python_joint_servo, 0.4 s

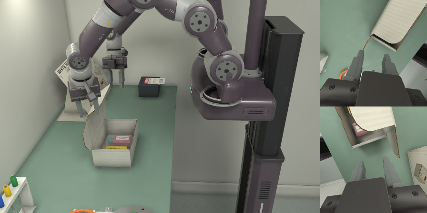R joints 1 12 67 56 18 48 -95, 469 -144 1075, -2 23 -97, 99 -14 -6, 41. L joints 3 30 20 88 21 41 -88, 501 162 1119, 5 -23 -97, -93 -35 4, 42. Torso joints 883. Base. Camera 178 1079 1650, 7 -87 -48, -100 -7 -2
right.servo_j([0.019, 0.210, 1.169, 0.969, 0.318, 0.846, -1.665])
right.gripper.move(0.041)
left.servo_j([0.057, 0.528, 0.350, 1.543, 0.368, 0.716, -1.539])
left.gripper.move(0.042)
torso.move(0.883)
base.move(0.000, 0.000, 0.000)

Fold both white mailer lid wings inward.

right.servo_j([0.006, 0.453, 0.959, 0.832, 0.275, 0.926, -1.744])
left.servo_j([0.081, 0.697, 0.349, 1.360, 0.319, 0.792, -1.862])
torso.move(0.885)
